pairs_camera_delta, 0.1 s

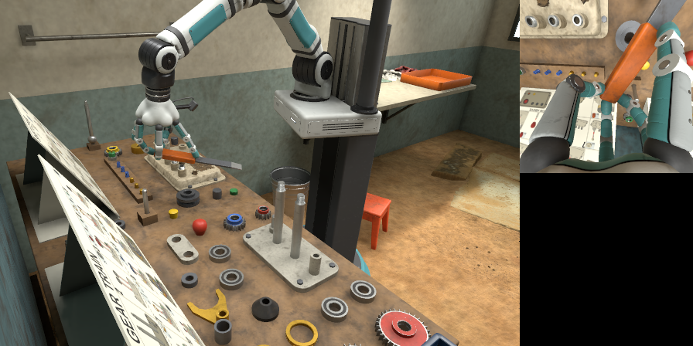R -275 -62 1003, -15 84 53, -32 46 -83, 21, tips 0 -16 143, 98 -32 141, 15 20 147, -8 11 143, -89 -29 145. Base. Camera 572, 4 -89 -45

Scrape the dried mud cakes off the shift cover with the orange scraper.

position x=-8 y=-35 z=+41 rotation rx=+0.3 ry=+7.8 rz=+6.7 grip=-15 thumb thumb_x=+0 thumb_y=+26 thumb_z=-20 index index_x=-4 index_y=+1 index_z=+2 middle middle_x=-26 middle_y=-31 middle_z=-30 ring ring_x=+18 ring_y=-9 ring_z=-11 little little_x=+0 little_y=+0 little_z=+0
